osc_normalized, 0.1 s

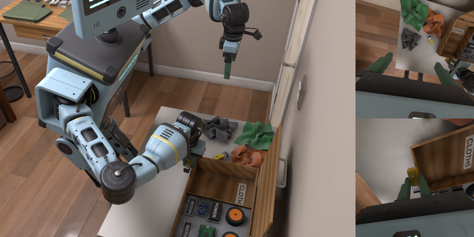R 442 -176 125, 0 1 -100, 100 -6 0, 21. L 522 110 385, 0 0 -100, 0 -100 0, 110. Base. Camera 643 -932 1096, -22 69 -69, 96 29 -2

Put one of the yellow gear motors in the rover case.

[0.028, -0.123, -0.002, 0.002, 0.007, 0.014, 1.00, 0.000, 0.000, 0.000, 0.000, 0.000, 0.000, -1.00, 0.000, 0.000, 0.000]
